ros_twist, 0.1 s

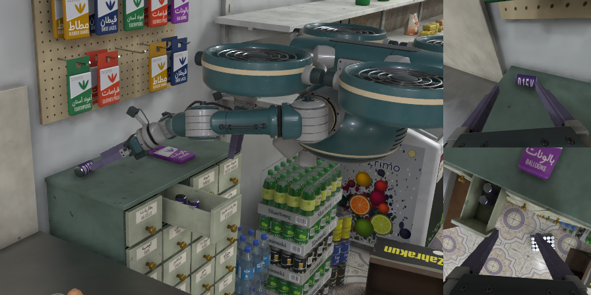R 340 -25 168, 8 15 -99, 32 -94 -12, 80. L 597 265 165, 77 39 -50, 45 -89 0, 80. Camera -475 1342 752, 50 -80 -34, -84 -54 4

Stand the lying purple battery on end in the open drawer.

right_twist: {linear: {x: 0.000, y: 0.000, z: 0.000}, angular: {x: 0.00, y: 0.00, z: 0.00}}
right_gripper: {position: 0.080}
left_twist: {linear: {x: 0.086, y: -0.007, z: -0.054}, angular: {x: 0.04, y: -0.11, z: -0.77}}
left_gripper: {position: 0.080}
